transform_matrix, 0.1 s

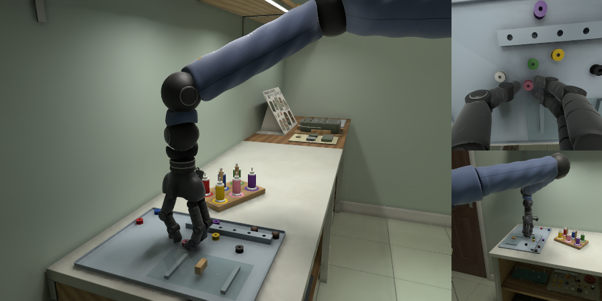R 783 -360 26, 2 0 -100, -99 15 -2, 22, tips 0 -23 176, 15 21 178, -15 22 178. Base. Camera 408 299 450, 36 -90 -26, -93 -37 -1
matrix: -0.145 -0.989 0.020 0.783 -0.989 0.145 -0.005 -0.360 0.002 -0.020 -1.000 0.026; gripper: 0.022; thumb: 0.000 -0.023 0.176; index: 0.015 0.021 0.178; middle: -0.015 0.022 0.178
base: 0.000 0.000 0.000

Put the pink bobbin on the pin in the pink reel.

matrix: -0.145 -0.989 0.021 0.783 -0.989 0.145 -0.005 -0.360 0.002 -0.022 -1.000 0.026; gripper: 0.021; thumb: 0.000 -0.021 0.176; index: 0.015 0.020 0.178; middle: -0.015 0.019 0.178
